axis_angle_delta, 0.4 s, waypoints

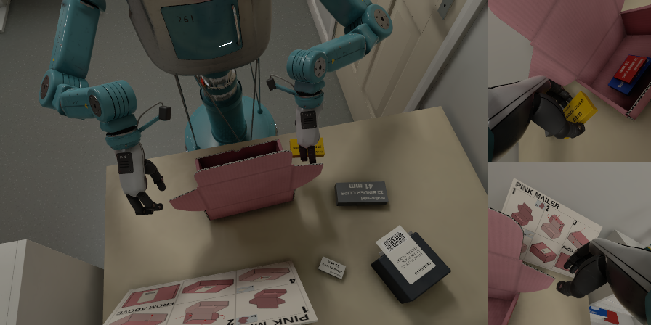R 609 -148 231, 12 21 -97, 97 -25 6, 30, tips 15 24 125, 21 69 126, 4 70 126. L 496 210 125, -7 12 -99, -99 13 9, 43, tips 15 -17 124, 21 -75 126, 4 -75 125. Base. Camera 913 48 916, -45 0 -89, 15 99 -8

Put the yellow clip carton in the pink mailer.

right position: 0.1 -0.1 -0.1; rotation: -0.59 -0.55 -0.59 0.6; gripper: 3.0; thumb: 0.0 -0.1 0.0; index: 0.0 0.0 0.0; middle: 0.0 0.0 0.0
left position: 1.3 -16.0 2.5; rotation: 0.18 -0.37 0.91 12.8; gripper: 2.8; thumb: 0.1 -1.8 -0.3; index: -0.1 1.2 -0.3; middle: 0.0 0.7 -0.2
base: 0.0 0.0 0.0
